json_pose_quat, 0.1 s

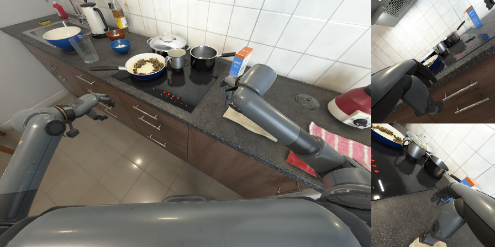R 545 -196 1002, 13 0 -99, 99 -1 13, 75, tips 17 1 123, 28 92 125, 6 93 124, -17 93 121. L 500 331 976, 39 -18 -90, -82 38 -43, 45, tips 17 -16 123, 26 -77 124, 6 -77 125, -15 -78 121. Base. Head -2 55. Camera 122 -2 1401, 57 -2 -82, -3 -100 0
{"right": {"position": [0.545, -0.196, 1.002], "rotation": [0.045, 0.708, 0.703, 0.049], "gripper": 0.075, "thumb": [0.017, 0.001, 0.123], "index": [0.028, 0.092, 0.125], "middle": [0.006, 0.093, 0.124], "ring": [-0.017, 0.093, 0.121]}, "left": {"position": [0.500, 0.331, 0.976], "rotation": [0.120, -0.522, 0.823, -0.187], "gripper": 0.045, "thumb": [0.017, -0.016, 0.123], "index": [0.026, -0.077, 0.124], "middle": [0.006, -0.077, 0.125], "ring": [-0.015, -0.078, 0.121]}, "base": [0.000, 0.000, 0.000], "head": [-0.033, 0.961]}

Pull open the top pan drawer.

{"right": {"position": [0.546, -0.196, 1.001], "index": [0.027, 0.093, 0.125], "ring": [-0.016, 0.093, 0.121]}, "left": {"position": [0.512, 0.322, 0.945], "rotation": [0.141, -0.509, 0.817, -0.229], "index": [0.026, -0.076, 0.124]}}
